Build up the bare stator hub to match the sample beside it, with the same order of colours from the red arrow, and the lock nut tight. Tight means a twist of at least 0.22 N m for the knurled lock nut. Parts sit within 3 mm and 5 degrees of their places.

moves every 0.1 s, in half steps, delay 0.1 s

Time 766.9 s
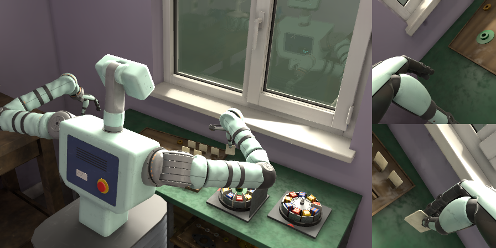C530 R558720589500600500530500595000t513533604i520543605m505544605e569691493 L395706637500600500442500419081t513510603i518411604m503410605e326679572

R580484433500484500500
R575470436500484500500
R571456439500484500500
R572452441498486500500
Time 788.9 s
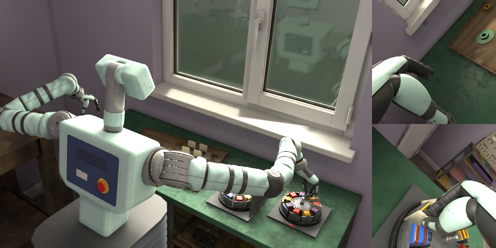C530 R625740537502600501574499433000t512531605i520542606m505544605e570689487 L395705636500600500442500419081t513510603i518411604m503410605e326679572

Rt500499500i500502501m500502500
Rt500499500i500504501m500503500
R498498499t500497500i500505501m500504500
Rt501495499i500509499m500504500
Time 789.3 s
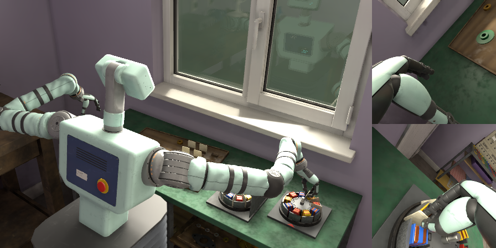C530 R625740537502600501574499433004t512530605i519545606m505547605e570689487 L395705636500600500442500419081t513510603i518411604m503410605e326679572

R498498500t501494500i500511499
R498486500i501510499m501502501
R498466499i501504499m501502500
R498446499t500501500i500498500
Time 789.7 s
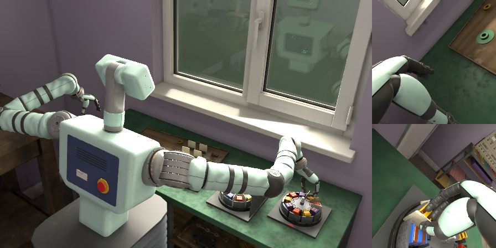C530 R624737538502600501574499433016t513524604i520555605m505550605e570688487 L395705637500600500442500419081t513510603i518411604m503410605e326679572

R499432496t500502500m500501500
R500446498
R500474498
Ri500499500
